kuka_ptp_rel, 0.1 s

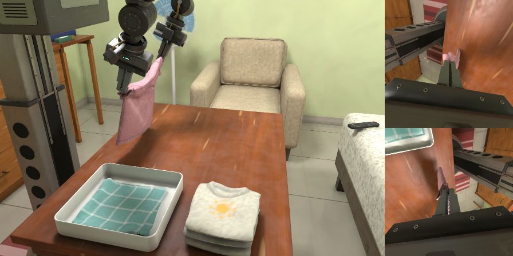R joints 91 37 -104 129 -66 15 90, 321 -170 255, -39 22 -90, -92 -8 38, 4. L joints 92 36 -106 129 -64 15 90, 322 168 255, -38 -21 -90, 92 -9 -37, 3. Torso joints 836. Camera 677 -901 510, -19 88 -44, 98 21 0

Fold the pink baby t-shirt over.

R: PTP_REL {A1 -0.63, A2 -0.52, A3 -0.43, A4 -1.97, A5 -0.20, A6 -0.71, A7 -1.68}
R: GRIP(6.3)
L: PTP_REL {A1 -0.66, A2 -0.54, A3 -0.42, A4 -1.90, A5 -0.10, A6 -0.75, A7 -1.28}
L: GRIP(0.7)
